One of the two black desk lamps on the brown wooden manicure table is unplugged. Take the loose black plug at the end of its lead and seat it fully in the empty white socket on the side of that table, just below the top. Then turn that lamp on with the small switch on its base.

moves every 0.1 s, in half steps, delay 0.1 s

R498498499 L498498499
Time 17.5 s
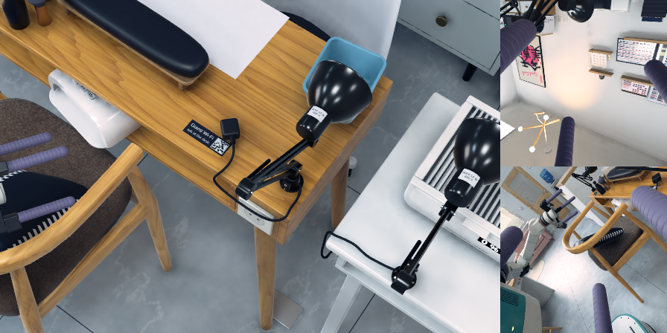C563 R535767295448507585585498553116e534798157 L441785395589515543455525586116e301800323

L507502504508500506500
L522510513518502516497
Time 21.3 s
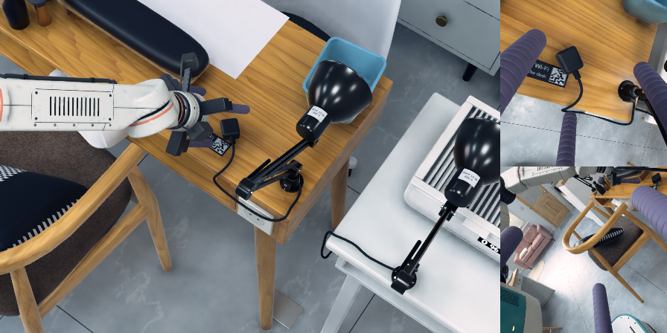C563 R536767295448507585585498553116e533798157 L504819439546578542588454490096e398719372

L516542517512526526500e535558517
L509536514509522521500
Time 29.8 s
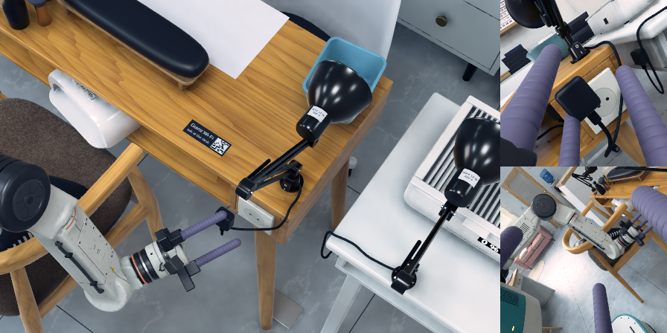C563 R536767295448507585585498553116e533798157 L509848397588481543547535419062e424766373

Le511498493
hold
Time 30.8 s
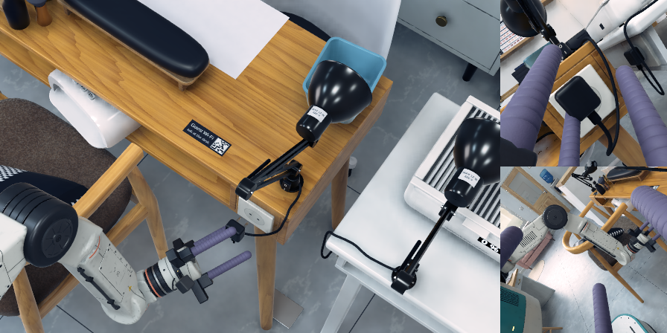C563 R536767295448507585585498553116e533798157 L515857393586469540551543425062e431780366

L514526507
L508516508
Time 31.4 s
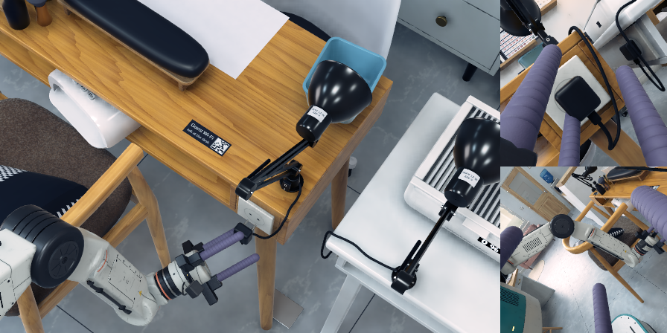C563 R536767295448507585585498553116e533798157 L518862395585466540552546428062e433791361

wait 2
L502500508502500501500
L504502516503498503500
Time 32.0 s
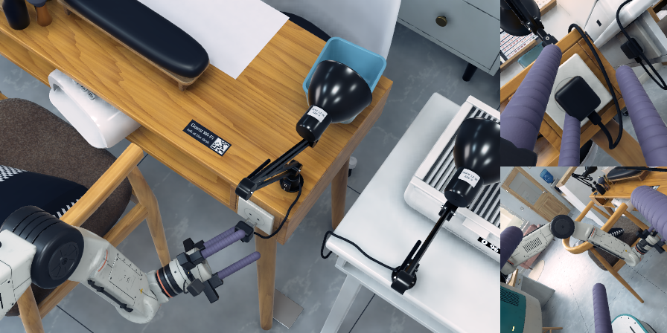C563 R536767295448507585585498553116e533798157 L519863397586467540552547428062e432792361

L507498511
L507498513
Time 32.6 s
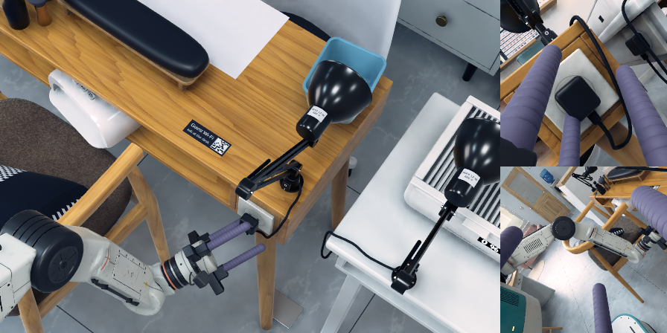C563 R535767295448507585585498553116e533798157 L522863401585466540552547429062e432794360

L516498523
L513498520
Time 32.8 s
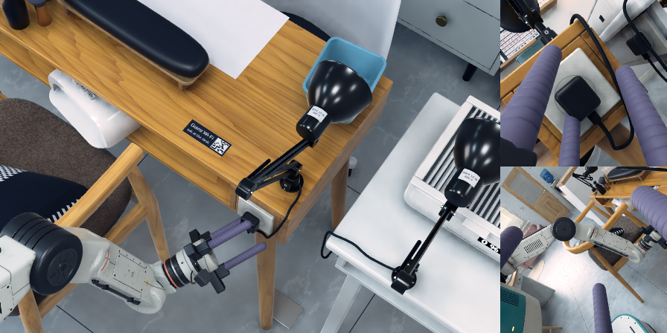C563 R535767295447507585585498553116e534798157 L522863402585467540552547429062e432795360

L513498520
hold
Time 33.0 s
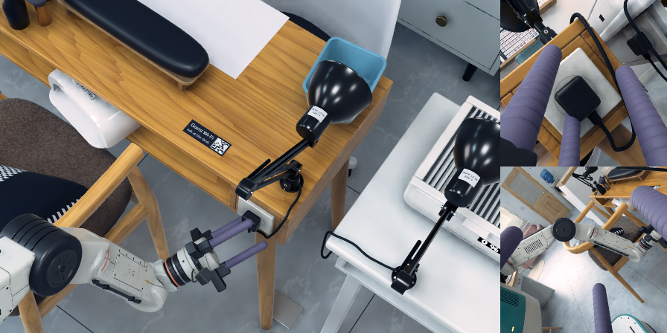C563 R535767295447507585585498553116e534798157 L523863402585467540552547429062e432795360

L507498513
L501498504
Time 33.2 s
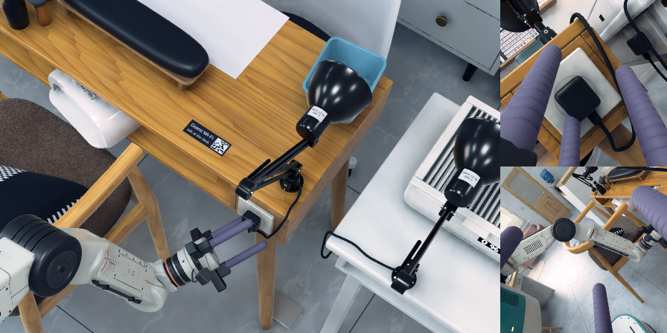C563 R535767295447507585585498553116e534798157 L523863402585467540552547429062e432795360

L498498499
L494498493
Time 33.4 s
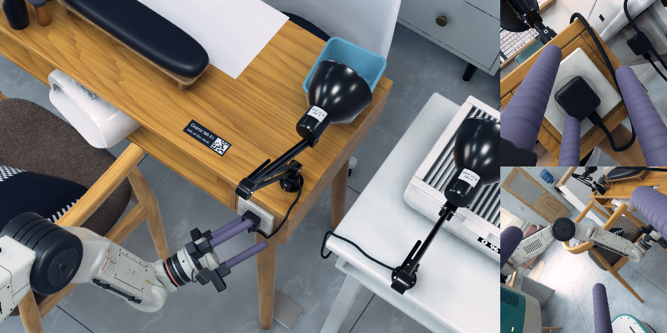C563 R536767295448507585585498553116e534798157 L523863402585467540552547429062e432794360

hold
R495496497
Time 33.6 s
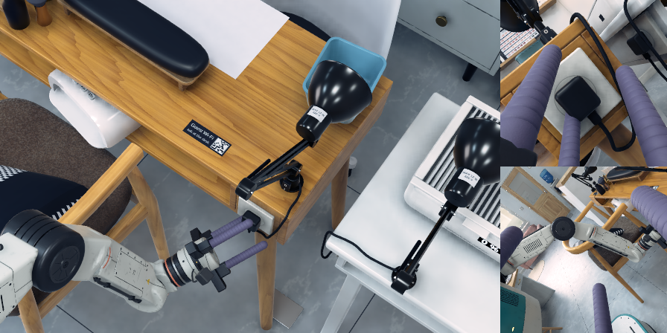C563 R536767296448507585585498553116e534798157 L523863402585467540552547429062e433793361

R495496497
hold
R495498497
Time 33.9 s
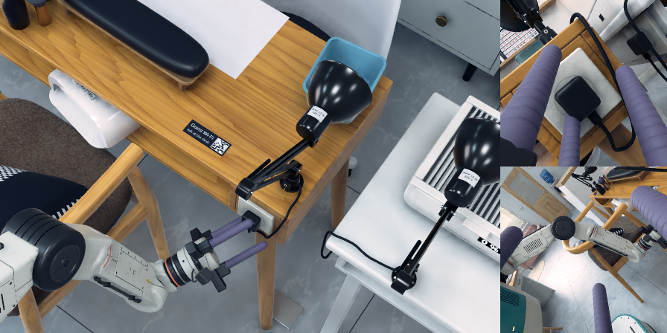C563 R536767296448507585585498553116e533798157 L523863402585467540552547429062e433793361

L495498497
L500500500500500500522
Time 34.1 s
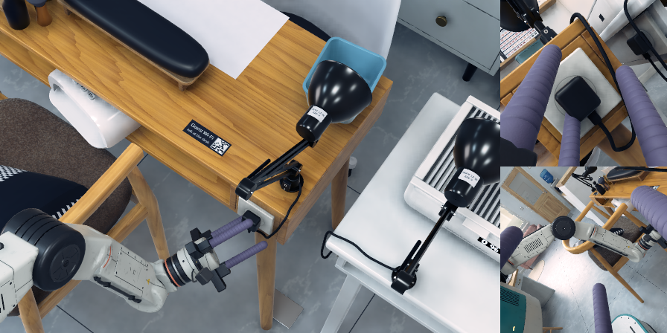C563 R536767296448507585585498553116e533798157 L523863402586467540552547429062e433793361

L500500502
hold
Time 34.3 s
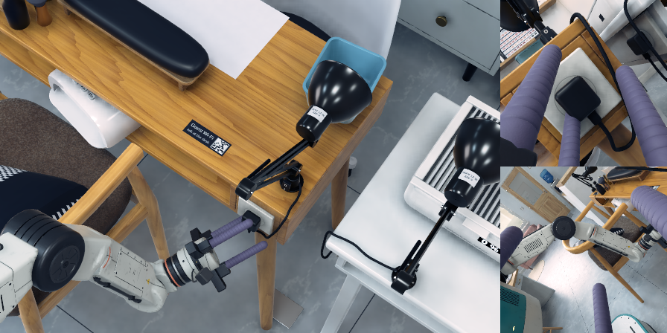C563 R535767295447507585585498553116e533798157 L523863402585467540552547429062e433794360

L498498500
L495496497
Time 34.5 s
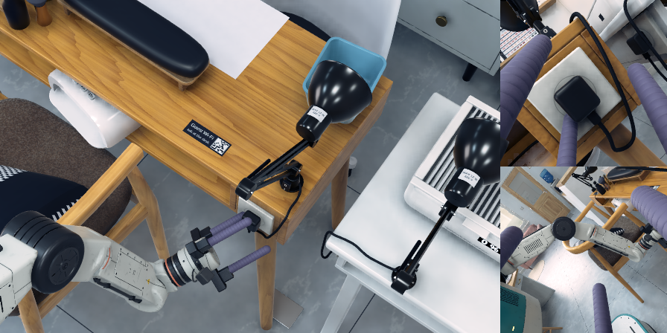C563 R536767295448507585585498553116e533798157 L523863402586467540552547429084e432794360

L486494483496502501500
L476490469489502505500
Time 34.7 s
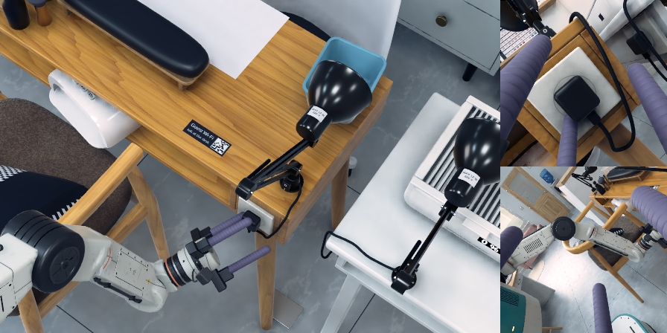C563 R536767296447507585585498553116e533798157 L523863402586467540552547429084e433794360

L475484463479500507500
L484476465469500509500e494430528
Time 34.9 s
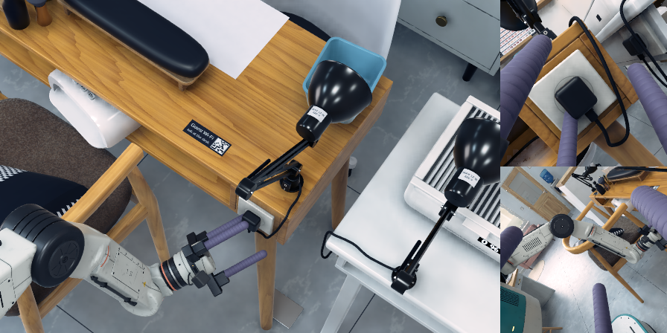C563 R536767296447507585585498553116e533798157 L520862399586470541550545426084e433789362

L503470479462502511500
L519466495455500510500
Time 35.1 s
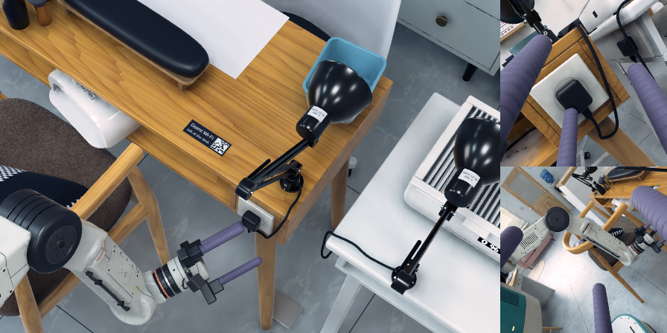C563 R536767295447507585585498553116e533798157 L518860395587478544549538422084e432781365

L531464503449498512500
L534462504448494514497
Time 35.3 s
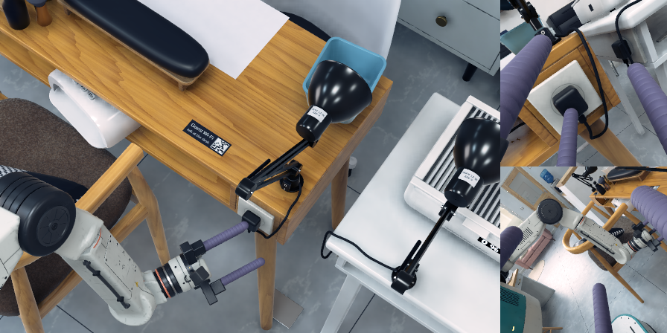C563 R536767295447507585585498553116e533798157 L521857394588490547548526416084e431771368

L534460504448492514497
L532462505448490514500
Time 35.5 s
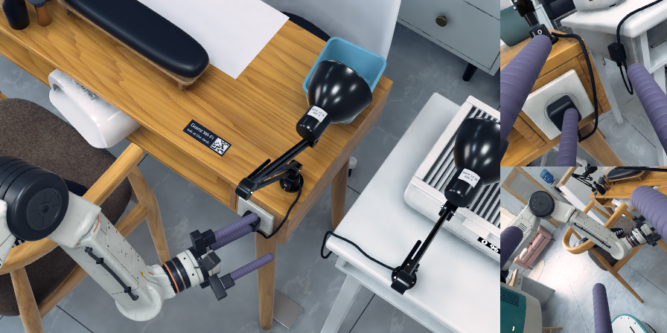C563 R536767295447507585585498553116e533798157 L525853395587504549549512413083e430761369

L532462505450486514500
L530462505452484513500
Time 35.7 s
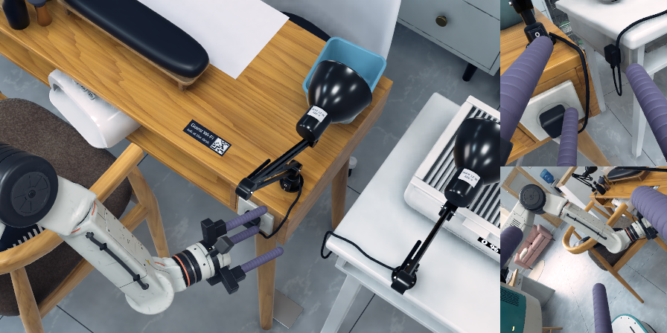C563 R536767295447507585585498553116e533798157 L529849395584518551552497415081e427752370

L530466507456484512500e485454499
L531472511462484511500
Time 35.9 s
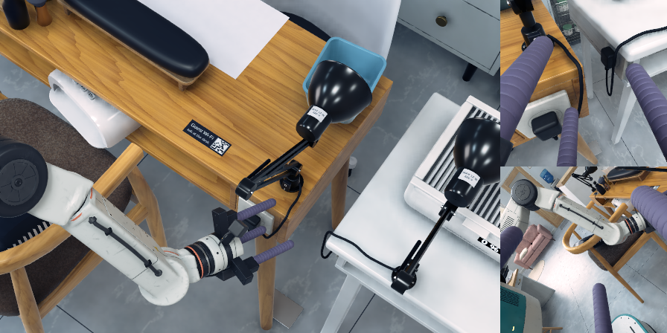C563 R536767295447507585585498553116e533798157 L532845396580531551558484420081e425745370

L532486521473488508500
L530498530484494504500
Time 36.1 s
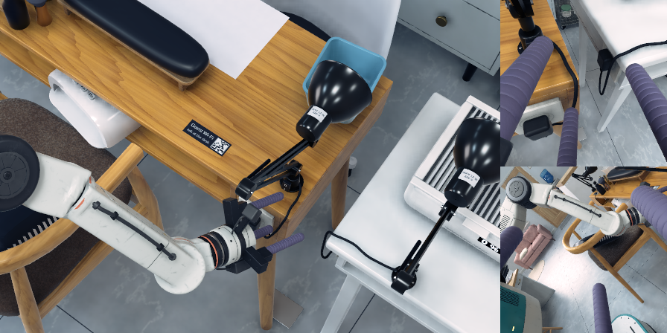C563 R536767295447507585585498553116e533798157 L536842397575542551563475427081e424741370

L524506531
L516506525
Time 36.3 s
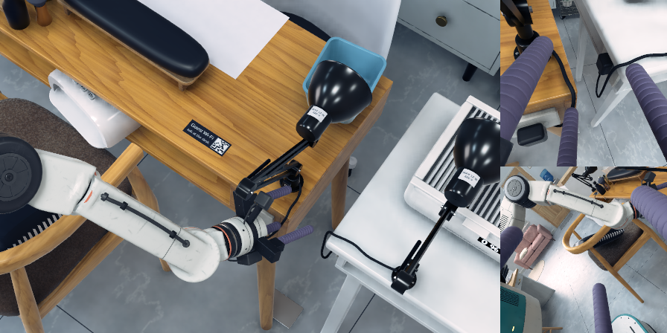C563 R536767295448507585585498553116e533798157 L540842400573546550566471430081e425741369

L510504518
L508500517
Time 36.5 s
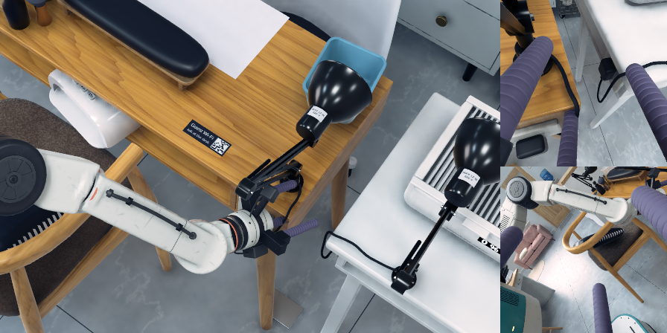C563 R536767296448507585585498553116e533798157 L542843404573546550566471430081e426743369

L507498513
L504498509
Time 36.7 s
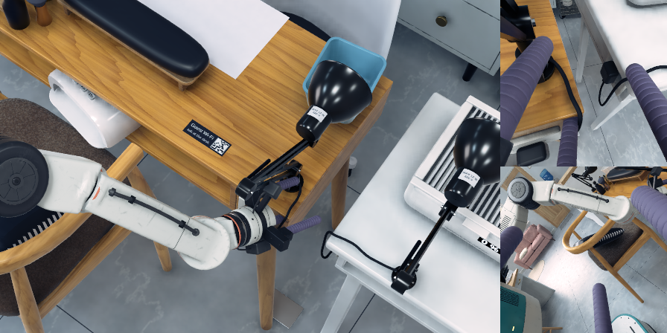C563 R536767295448507585585498553116e533798157 L543843405573546550566471430081e427744369

L504496507
hold
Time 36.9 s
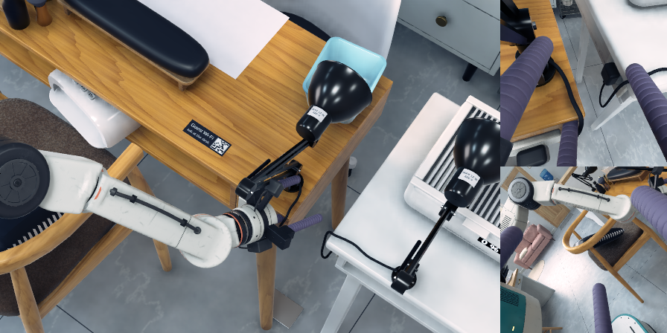C563 R535767295448507585585498553116e533798157 L543844406573547550566471431081e427744369

L504496507502500500500
hold
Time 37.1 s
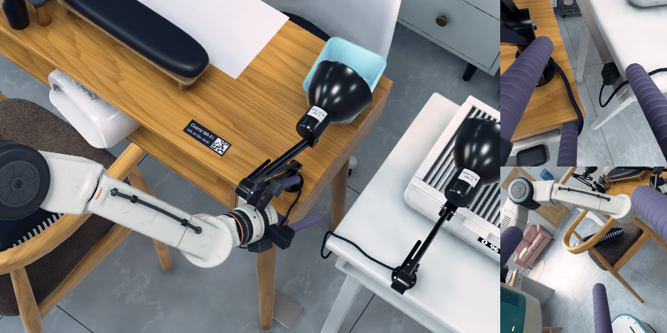C563 R535767295448507585585498553116e533798157 L543844406573547550566471431081e428744368

hold
L489494490
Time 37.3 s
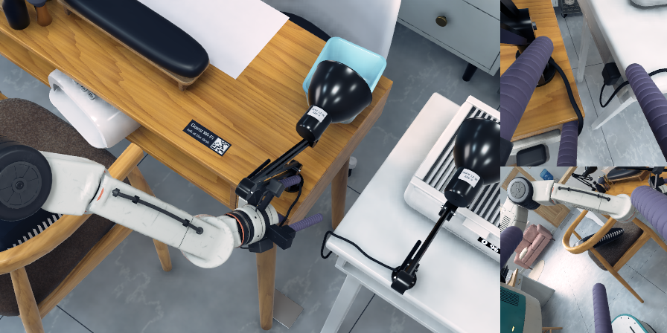C563 R536767295448507585585498553116e533798157 L543844406572547551567471431081e428744368

L477490472
L459486456
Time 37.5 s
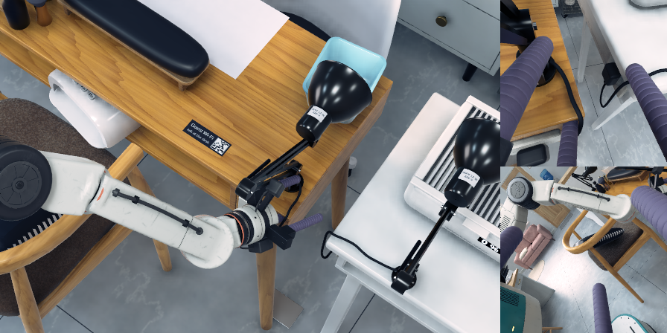C563 R536767295448507585585498553116e533798157 L543843405572547551567472431081e428743368

L442480452500502500515
L423478461e454466515
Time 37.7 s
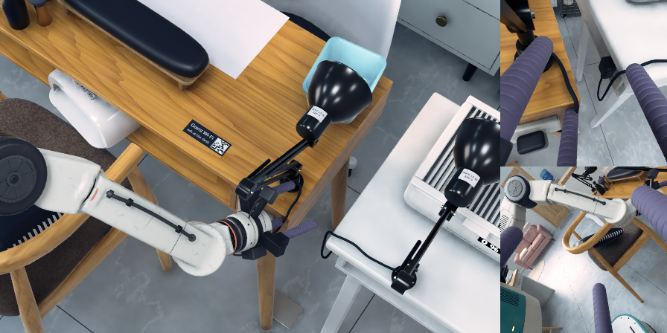C563 R536767296447507585585498553116e533798157 L539842401573547550566471431081e426740369

L410478474500500500526
L403478480
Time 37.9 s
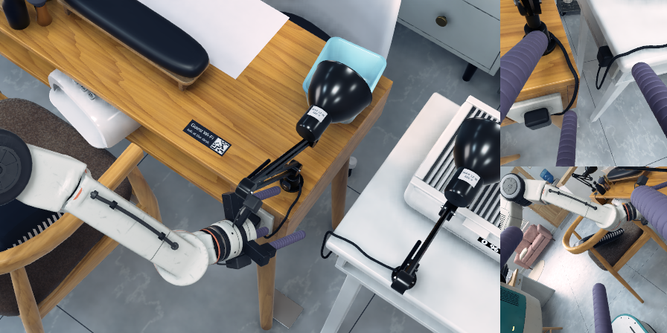C563 R536767295447507585585498553116e533799157 L531840396573547550566472430096e421735370

L406478483500500500506
L423482485
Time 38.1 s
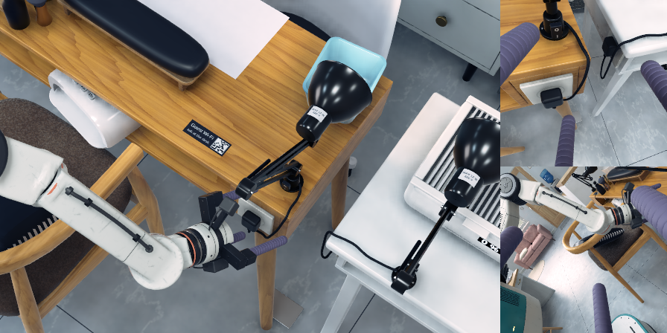C563 R536767295447507585585498553116e533799157 L521837394573547550566471431109e413731372

L442486489
L468492495
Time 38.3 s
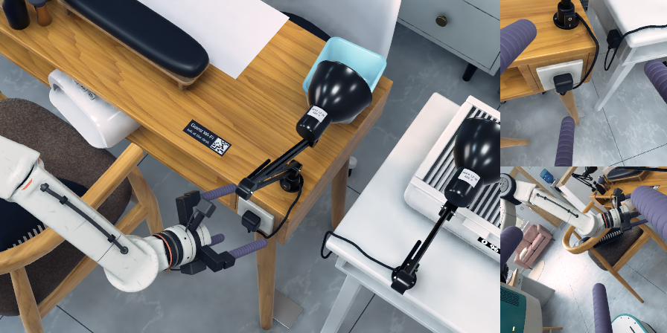C563 R535767295447507585585498553116e533799157 L512835392573547550566471430116e407727373

hold
hold
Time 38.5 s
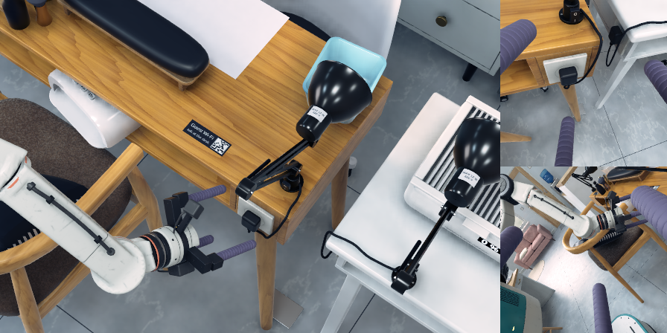C563 R536767295448507585585498553116e533799157 L508835391573547550566471430116e404726373

hold
hold
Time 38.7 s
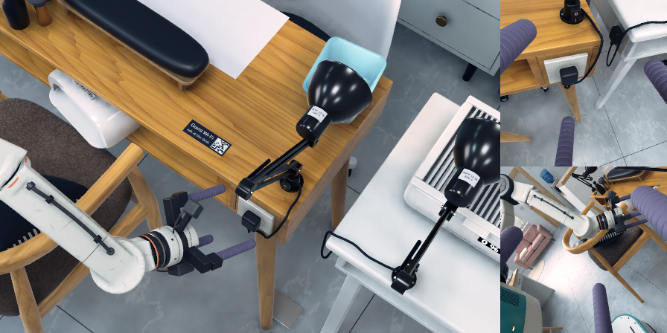C563 R536767295447507585585498553116e533798157 L508835391573547550566472431116e404726373

hold
hold
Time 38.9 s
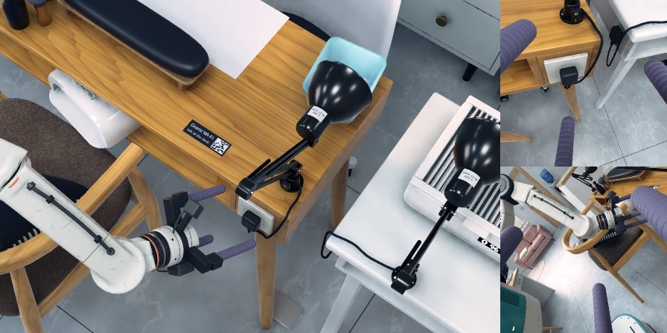C563 R536767295447507585585498553116e534798157 L508835391573547550566472431116e404726373

hold
hold
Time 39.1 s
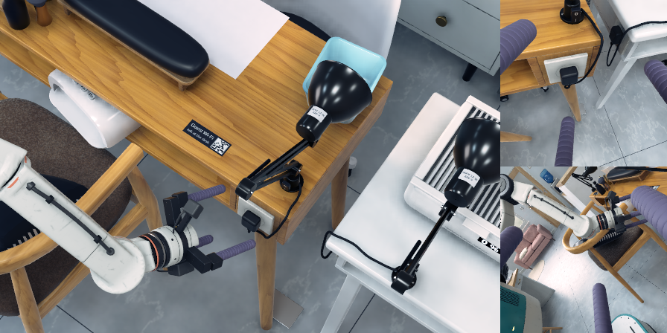C563 R536767295447507585585498553116e533798157 L508835391573547550566472431116e404726373

hold
hold
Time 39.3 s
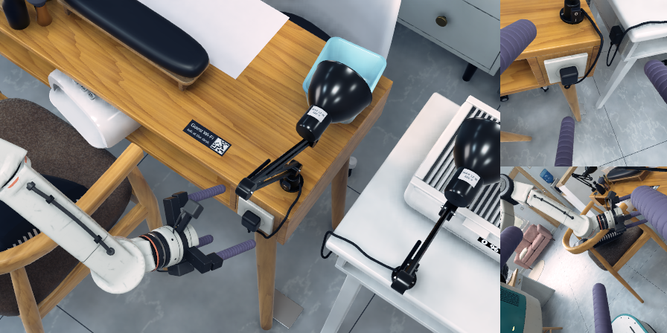C563 R536767295447507585585498553116e533798157 L508835391573547550566472431116e404726373

done
